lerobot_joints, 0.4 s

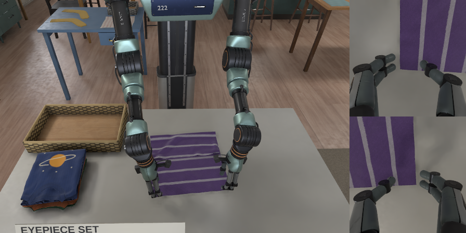R joints 24 -6 46 7 -69 -1, 527 -132 42, 3 21 -98, 100 0 3, 49, tips 0 -34 146, 12 32 146, -12 32 146. L joints 22 -6 50 7 -70 -1, 522 131 44, 4 -21 -98, -100 1 -4, 49, tips 0 34 145, 12 -33 146, -12 -33 147. Torso joints 932. Base. Camera 1075 -114 872, -75 7 -66, 9 100 0
{"right_j1.pos": 24.4, "right_j2.pos": -5.7, "right_j3.pos": 46.4, "right_j4.pos": 7.4, "right_j5.pos": -68.7, "right_j6.pos": -0.7, "right_grip.pos": 39, "right_thumb_x.pos": 0.0, "right_thumb_y.pos": -33.8, "right_thumb_z.pos": 145.6, "right_index_x.pos": 11.5, "right_index_y.pos": 32.3, "right_index_z.pos": 146.2, "right_middle_x.pos": -11.5, "right_middle_y.pos": 32.3, "right_middle_z.pos": 146.4, "left_j1.pos": 22.5, "left_j2.pos": -6.1, "left_j3.pos": 49.7, "left_j4.pos": 6.8, "left_j5.pos": -69.6, "left_j6.pos": -0.6, "left_grip.pos": 39, "left_thumb_x.pos": 0.0, "left_thumb_y.pos": 33.7, "left_thumb_z.pos": 145.3, "left_index_x.pos": 11.5, "left_index_y.pos": -32.6, "left_index_z.pos": 146.4, "left_middle_x.pos": -11.5, "left_middle_y.pos": -32.6, "left_middle_z.pos": 146.5, "t1.pos": 931.9, "forward.pos": 0.0, "left.pos": 0.0, "turn_left.pos": 0.0}

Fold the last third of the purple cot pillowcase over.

{"right_j1.pos": 28.4, "right_j2.pos": -5.4, "right_j3.pos": 37.0, "right_j4.pos": 8.2, "right_j5.pos": -63.1, "right_j6.pos": -1.5, "right_grip.pos": 39, "right_thumb_x.pos": 0.0, "right_thumb_y.pos": -33.2, "right_thumb_z.pos": 146.0, "right_index_x.pos": 11.5, "right_index_y.pos": 32.3, "right_index_z.pos": 146.3, "right_middle_x.pos": -11.5, "right_middle_y.pos": 32.9, "right_middle_z.pos": 146.6, "left_j1.pos": 25.9, "left_j2.pos": -5.8, "left_j3.pos": 41.4, "left_j4.pos": 7.4, "left_j5.pos": -64.7, "left_j6.pos": -1.2, "left_grip.pos": 39, "left_thumb_x.pos": 0.0, "left_thumb_y.pos": 33.4, "left_thumb_z.pos": 145.7, "left_index_x.pos": 11.5, "left_index_y.pos": -32.9, "left_index_z.pos": 146.4, "left_middle_x.pos": -11.5, "left_middle_y.pos": -32.8, "left_middle_z.pos": 146.5, "t1.pos": 931.9, "forward.pos": 0.2, "left.pos": 0.0, "turn_left.pos": 0.0}
